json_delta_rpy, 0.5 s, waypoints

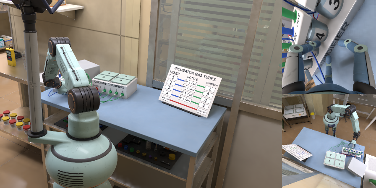R 599 303 34, 71 -27 -65, -62 22 -76, 54, tips 0 -34 146, 32 17 146, -31 16 146. Base. Camera -1170 -393 897, 90 10 -42, 14 -99 5

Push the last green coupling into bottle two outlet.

{"arm": {"position": {"x": 6.3, "y": -9.3, "z": 0.0}, "rotation": {"roll": 0.4, "pitch": -0.1, "yaw": -1.3}, "grip": 0.51, "thumb": {"thumb_x": 0.0, "thumb_y": -23.5, "thumb_z": 2.9}, "index": {"index_x": 0.2, "index_y": 0.6, "index_z": -0.1}, "middle": {"middle_x": -2.9, "middle_y": -0.1, "middle_z": 0.7}}}
